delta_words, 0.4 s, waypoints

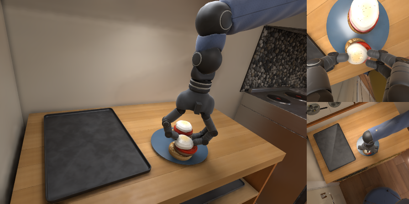R 154 335 477, 0 100 0, 100 0 -5, 45, tips 0 -35 159, 15 32 160, -15 32 160. Base. Camera 1282, 6 41 91, 99 -14 0

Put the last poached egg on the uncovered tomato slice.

R up 2 tipaway 0 open 4t500499502i500505504m500505504 B500500500
